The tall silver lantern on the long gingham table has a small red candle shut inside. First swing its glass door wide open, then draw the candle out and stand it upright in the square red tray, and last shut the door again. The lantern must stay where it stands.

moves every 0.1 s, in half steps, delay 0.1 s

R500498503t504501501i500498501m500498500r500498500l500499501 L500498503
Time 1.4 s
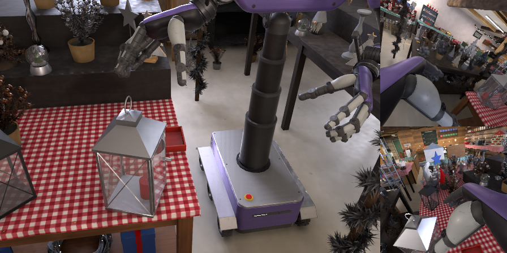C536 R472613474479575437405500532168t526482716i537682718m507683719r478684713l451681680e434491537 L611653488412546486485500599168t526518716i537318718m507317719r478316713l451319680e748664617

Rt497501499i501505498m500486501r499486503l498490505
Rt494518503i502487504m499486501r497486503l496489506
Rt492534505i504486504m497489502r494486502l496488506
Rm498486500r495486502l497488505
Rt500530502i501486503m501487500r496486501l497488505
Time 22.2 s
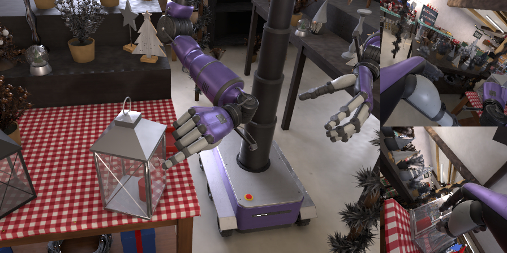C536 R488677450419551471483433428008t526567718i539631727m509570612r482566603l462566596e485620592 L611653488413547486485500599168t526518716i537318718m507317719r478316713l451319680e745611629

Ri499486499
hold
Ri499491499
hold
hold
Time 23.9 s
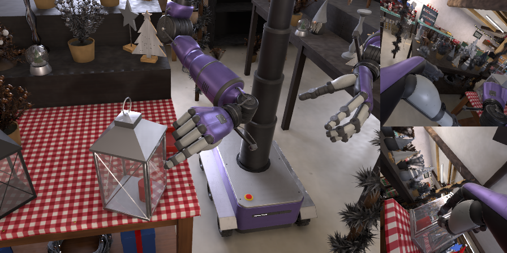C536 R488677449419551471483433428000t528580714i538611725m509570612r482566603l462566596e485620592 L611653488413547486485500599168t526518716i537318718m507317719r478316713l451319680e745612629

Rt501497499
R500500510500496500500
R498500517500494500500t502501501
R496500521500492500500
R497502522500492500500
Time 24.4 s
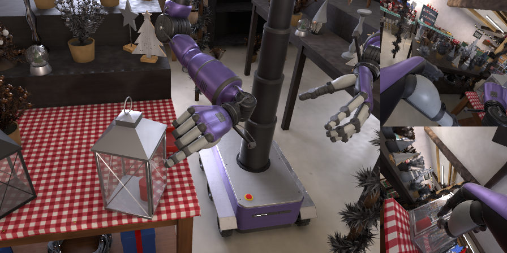C536 R488676451420551469486433428000t528576714i537608724m509570612r482566603l462566596e483619594 L611653488412546486485500599168t526518716i537318718m507317719r478316713l451319680e745611629

R496502521500494500500t500504500e485494494
R495502517500494500500t500506499e490496490
R496502511t500507498
Rt500508497
Rt500507497
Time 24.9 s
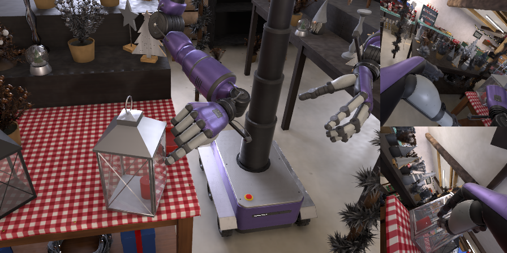C536 R487677454422551464490433427000t528579715i537610725m509570612r482566603l462566596e476618598 L611653488413547487485500599168t526518716i537318718m507317719r478316713l451319680e745611629

Rt500506497
hold
R504498499499504498500
R510498497496508495500
R521498494494510492500
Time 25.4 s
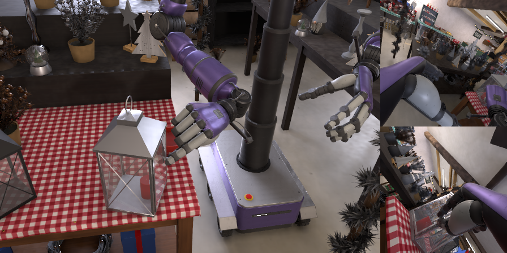C536 R488677454421551465488432428000t528579714i537610725m509570612r482566603l462566596e478618598 L611653488413547486485500599168t526518716i537318718m507317719r478316713l451319680e745611629

R528498490493514491500
R533498484491518492500
R536498481490520490500
R535498480490518490500
R531496481491516492500
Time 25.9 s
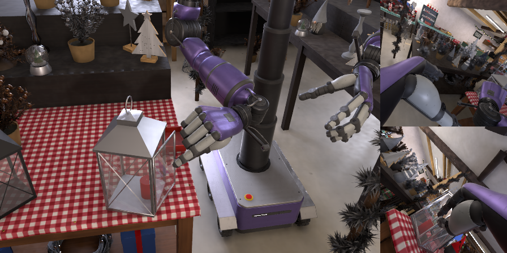C536 R496677450421555472471427438000t527580714i537610725m509570612r482566603l462566596e494621591 L611653488413547486485500599168t526518716i537318718m507317719r478316713l451319680e745612630

R523496484492512493500
R517496489495508494500
hold
hold
R500498503
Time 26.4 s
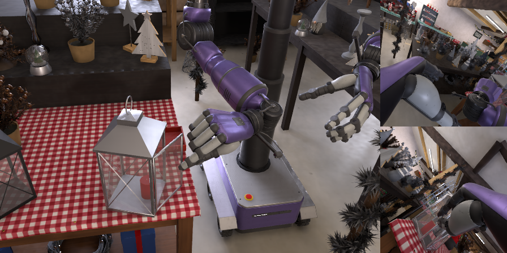C536 R501677447421557476463426445000t527580714i537610725m509570612r482566603l462566596e506621583 L611653488413547486485500599168t526518716i537318718m507317719r478316713l451319680e745612630

hold
Rt500483504i498506501
Rt506486502
Rt508486501i497506500
Rt501486501i500506501
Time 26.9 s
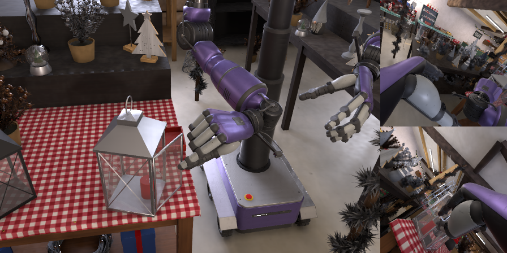C536 R501677447422557476463426444000t530567716i535615725m509570612r482566603l462566596e506621583 L611653488413547486485500599168t526518716i537318718m507317719r478316713l451319680e745611629

Rt495482502
Rt493486502i502506501
Ri501506500
Ri501506500
Ri501506501
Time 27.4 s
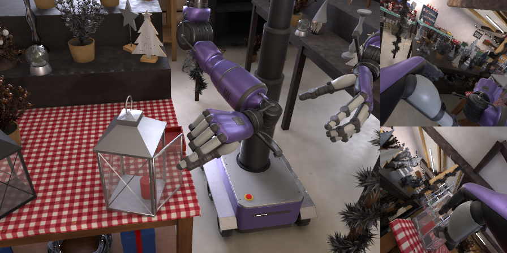C536 R501677447422557476463426444021t526549718i536621726m509570612r482566603l462566596e506621584 L611653488413547486485500599168t526518716i537318718m507317719r478316713l451319680e745611629

Ri501506501
Ri500506501
Rt500501500i500506500
Ri500506500
R502496506498500501500i501506500
R515484519497496502500i501506500
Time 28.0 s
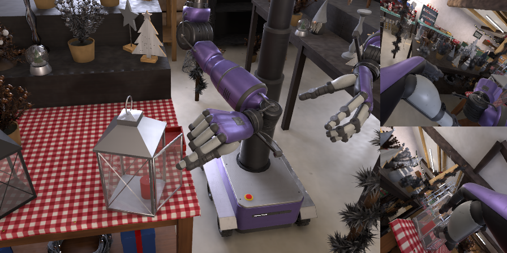C536 R501677447422557476463426444024t526549718i537628727m509570612r482566603l462566596e506621584 L611653488413547486485500599168t526518716i537318718m507317719r478316713l451319680e745611629

R530472538495492504500
R529478559492490503500i500506500
R514496568492488503500i500506500
R480504562492488503500i500506500
R452504546495490504500i500506500
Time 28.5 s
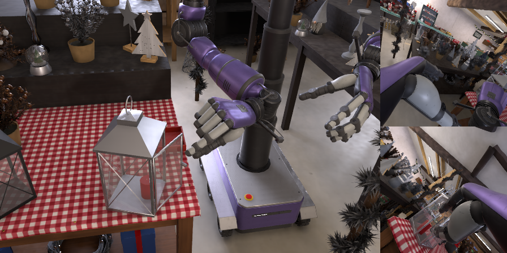C536 R507673459424555466469423445026t526549718i537632727m509570612r482566603l462566596e500623595 L611653488412546487485500599168t526518716i537318718m507317719r478316713l451319680e745611629

R438504519495492504500i500506500e446490502
R442502495496494501500i500506500
R452500469497494500500i501506500
R469498455500494500500i501506500
R500494452503496500500i500506500
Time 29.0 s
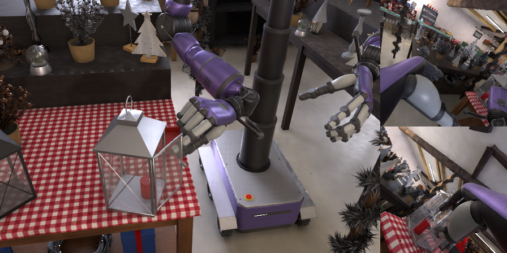C536 R493674457427553458474421445030t526549718i538641726m509570612r482566603l462566596e484620601 L611653488413547486485500599168t526518716i537318718m507317719r478316713l451319680e745611629

R535490451507496499500i500506500
R558488444512494498500i500506500
R563488434516494498500i501506499
R552488420519494495500i500505500e548496419
R539488408518492493500i500499500e539490410
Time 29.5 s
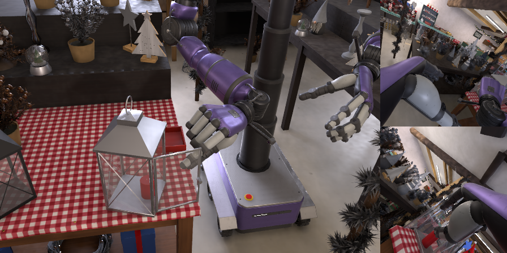C536 R504673441428558461477427436035t526549718i538650725m509570612r482566603l462566596e490620590 L611653488413547486485500599168t526518716i537318718m507317719r478316713l451319680e745611630

R520486403517490492500
R505488407517490492500i500505500
R492488422514490492500i500506500
R487490442509490493500i501506500
R487492464i500502500
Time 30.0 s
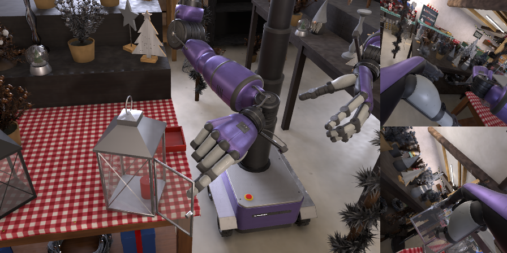C536 R506671417432566468477439424035t526549718i538650726m509570612r482566603l462566596e497617571 L611653488413547486485500599168t526518716i537318718m507317719r478316713l451319680e745612630

R490494485502494496500
R492504516512494503500i501505499
R494514543523496513500
R495524555528498516500
R493530552531500516500i500501500e518498481
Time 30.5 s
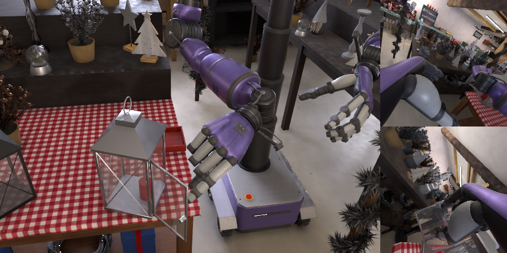C536 R504673419430567475482451415038t526549718i539655725m509570612r482566603l462566596e494617570 L611653488413547486485500599168t526518716i537318718m507317719r478316713l451319680e745611629

R489538544532504515500
R483546539533508512500
R473550534532510508500
R464546526531510506500
R458532518521508504500
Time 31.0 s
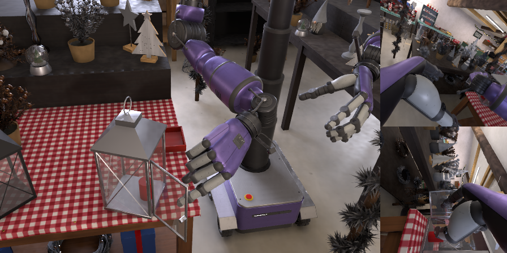C536 R499685432422562499482476404038t526549718i539656725m509570612r482566603l462566596e497617569 L611653488413547486485500599168t526518716i537318718m507317719r478316713l451319680e745612629

R462516507510504500500
R477504503
R492498503
hold
hold
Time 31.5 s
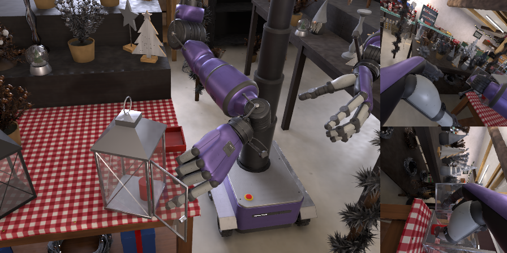C536 R492689434421561506480484403038t526549718i539656725m509570612r482566603l462566596e497616568 L611653488413547486485500599168t526518716i537318718m507317719r478316713l451319680e745612629

Ri498506499
Ri499499500
Ri500493501
hold
Ri500493501
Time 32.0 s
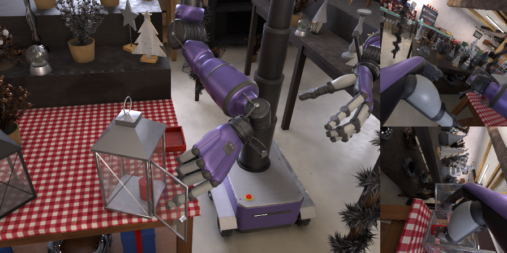C536 R492689433421561506480484403036t526549718i538653725m509570612r482566603l462566596e497616568 L611653488413547486485500599168t526518716i537318718m507317719r478316713l451319680e745612629

Ri500498500
Ri500501500
Ri500501500
Ri500499500
Ri500502500
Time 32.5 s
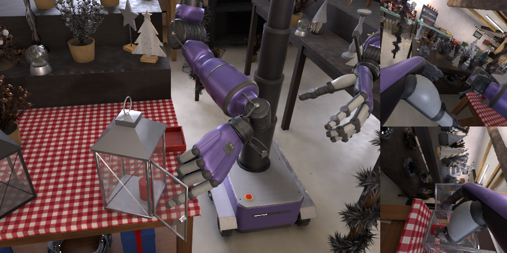C536 R492689433421561506480483403035t526549718i538651726m509570612r482566603l462566596e497616568 L611653488413547486485500599168t526518716i537318718m507317719r478316713l451319680e745612629

Ri500503500
Ri500499500
Ri498506499m501500507
Ri500506499
Ri501505500m501500507
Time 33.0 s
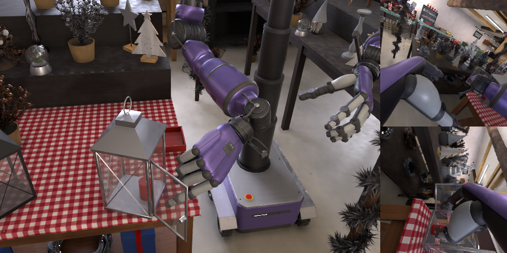C536 R492689433421561506480483403036t526549718i537652725m510570616r482566603l462566596e497616568 L611653488413547486485500599168t526518716i537318718m507317719r478316713l451319680e745612629

Rm500501507
Ri501499500m500500507
Ri500492501
Ri499491501m500498504
Ri499495500m500498503
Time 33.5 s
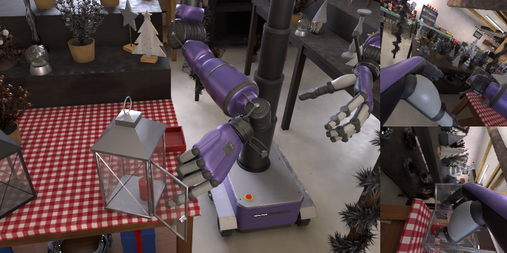C536 R492689433421561506480483403034t526549718i539648726m510570626r482566603l462566596e497616568 L611653488413547486485500599168t526518716i537318718m507317719r478316713l451319680e745612629

Ri500501500m500498503
Ri500499500m500498503
Rm500498503
Ri500500499m500498503
Ri500500499m500498504
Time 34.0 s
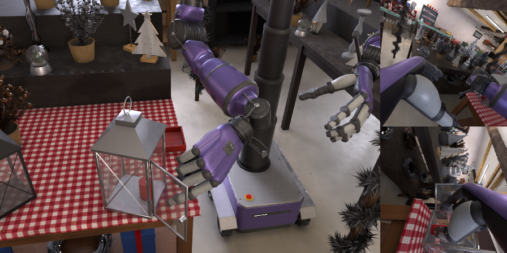C536 R492689433421561506480483403029t526549718i538643726m510566631r482566603l462566596e497616568 L611653488413547486485500599168t526518716i537318718m507317719r478316713l451319680e745612629

Ri499506499
Ri500486500m500498504
Ri501486500m500498503
Ri502486500m500498504
Ri500486499m500498504
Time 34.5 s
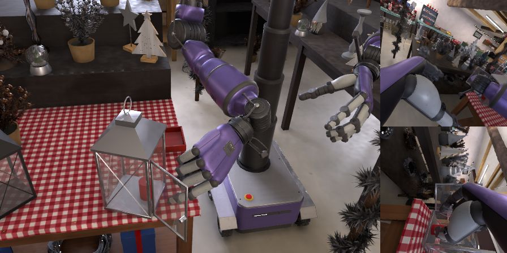C536 R492689433421561506480484403022t526549718i538632725m510563637r482566603l462566596e497616568 L611653488413547486485500599168t526518716i537318718m507317719r478316713l451319680e745612629

Ri499486499m500499504
Ri499486498m500499504
Ri499487498m500499504
Ri499487497m500498503
Ri499487497m500498504
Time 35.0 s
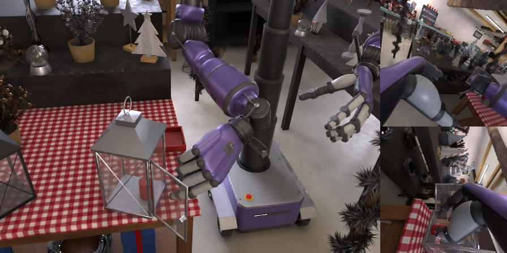C536 R492689433421561506480483403010t526549718i538611723m510561644r482566603l462566596e497616568 L611653488413547486485500599168t526518716i537318718m507317719r478316713l451319680e745612629

Rm500499504
Ri500495499m500499504
Ri500498499m500499504
Ri499506500
Ri499506501
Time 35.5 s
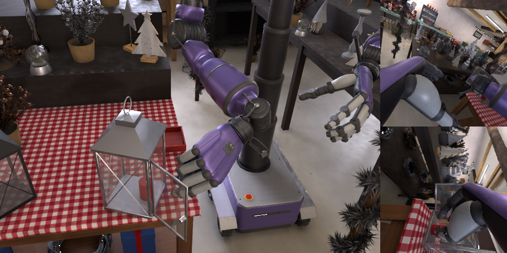C536 R492689433421561506480483403004t526549718i537600720m510558651r482566603l462566596e497616568 L611653488413547486485500599168t526518716i537318718m507317719r478316713l451319680e745612629

Ri499506500
Ri500506500
Ri500506500
Ri501506500
Ri501506500
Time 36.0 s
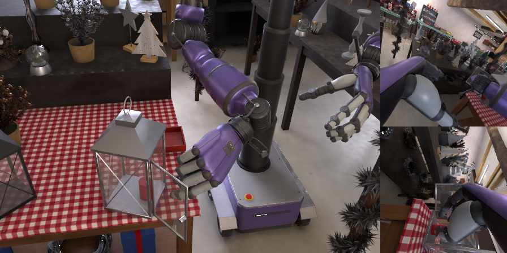C536 R492689433421561506480483403009t526549718i536611720m510558652r482566603l462566596e497616568 L611653488413547486485500599168t526518716i537318718m507317719r478316713l451319680e745612629

Ri501506500
Ri500506500
hold
Ri500502499
hold
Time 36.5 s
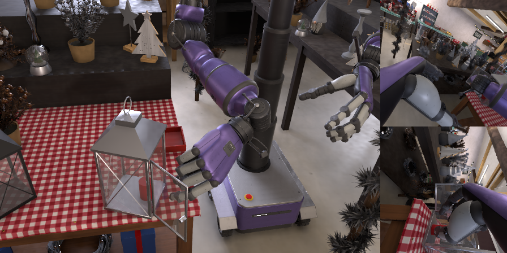C536 R492689433421561506480483403013t526549718i537619720m510558652r482566603l462566596e497616568 L611653488413547486485500599168t526518716i537318718m507317719r478316713l451319680e745612629

hold
R468500502492506503500
R440504502487512506500
R431506504485512504500
R440502505488508504500 L497498502
R454498506
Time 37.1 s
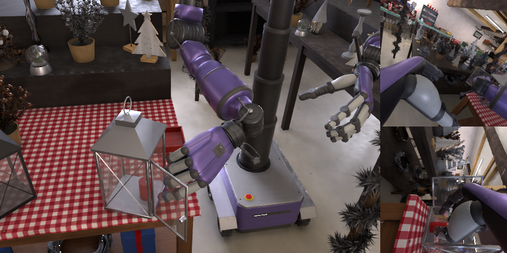C536 R482690433420560507474475407014t526549718i537619719m510558652r482566603l462566596e495616568 L611653488413547486485500599168t526518716i537318718m507317719r478316713l451319680e745612629

R465498507498502501500e493490478
R471500508
R474500506
R484498505
R492496503
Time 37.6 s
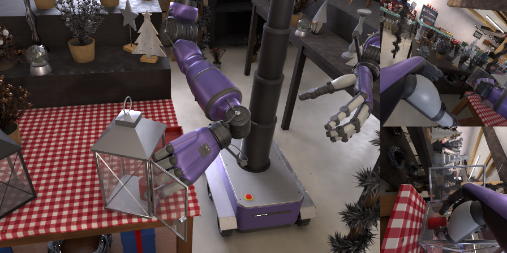C536 R472691435419559507472473408014t526549718i537619719m510558652r482566603l462566596e489615569 L611653488413547486485500599168t526518716i537318718m507317719r478316713l451319680e745611629

R497496502
hold
R498498501
hold
Rt500505500i500494501
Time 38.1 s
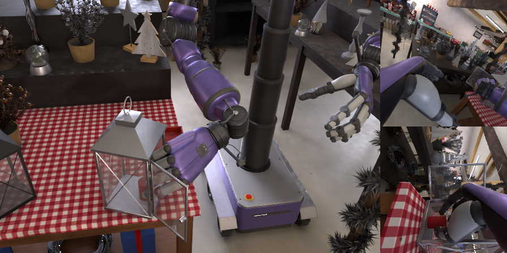C536 R471690435419559507472473408014t526549718i537619719m510558652r482566603l462566596e489615569 L611653488413547486485500599168t526518716i537318718m507317719r478316713l451319680e745612629

Rt500507500i502494501
Rt500504499i501494500
Ri501494500
Rt500501499
Rt500502499
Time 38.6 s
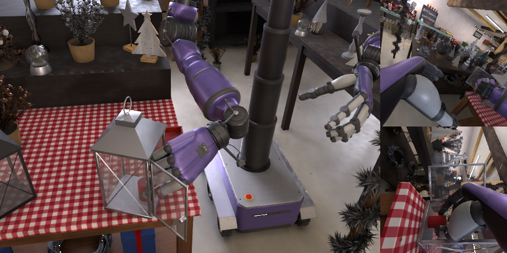C536 R471690435419559507472473408007t526553718i538614720m510558652r482566603l462566596e489615569 L611653488413547486485500599168t526518716i537318718m507317719r478316713l451319680e745612629

Rt500504500i500496500
Rt500505500
Rt501506500
hold
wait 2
R510490500
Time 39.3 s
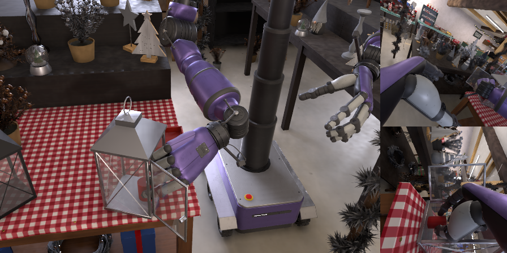C536 R471690435419559507472472408006t526553718i539613722m510558652r482566603l462566596e489615569 L611653488413547486485500599168t526518716i537318718m507317719r478316713l451319680e745612629

R523482500
R542480498
R556484496
R571486499
R577486510
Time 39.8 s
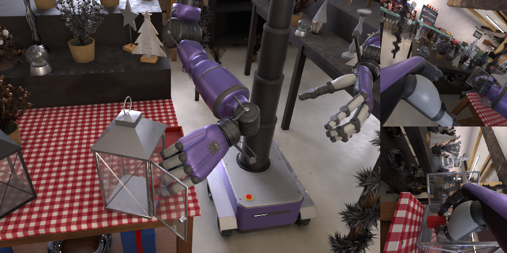C536 R481687434419559507472472408006t526553718i539613722m510558652r482566603l462566596e493616568 L611653488413547486485500599168t526518716i537318718m507317719r478316713l451319680e745611629

R570482539498504501500
R553480570500506503500
R534486591501508502500e522510524
R517488599501512502500
R503492600501514502500
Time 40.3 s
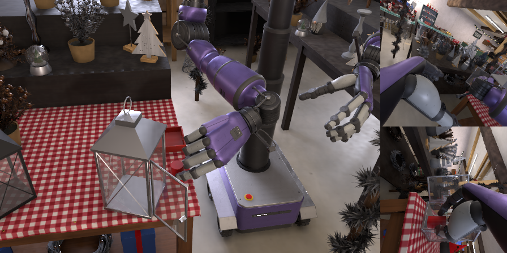C536 R497682449420559509469472409006t526553718i539613722m510558652r482566603l462566596e501619575 L611653488412546487485500599168t526518716i537318718m507317719r478316713l451319680e745611629

R493494600502516503500
R480496600504518505500
R472498599504518505500
R467500600504518505500e502504524
R466498599504520505500e500502523
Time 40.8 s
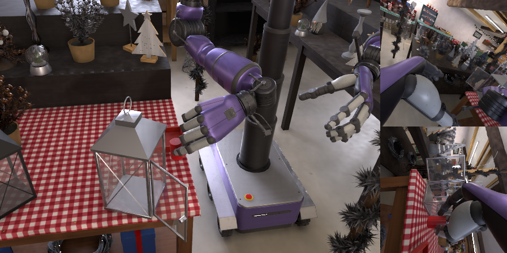C536 R494681477422560518458472414006t526553718i539613722m510558652r482566603l462566596e497622593 L611653488412546487485500599168t526518716i537318718m507317719r478316713l451319680e745611629

R468498597504520505500e504502525
R468498595504518505500
R476498578504514505500
R481500556504512505500
R488500530
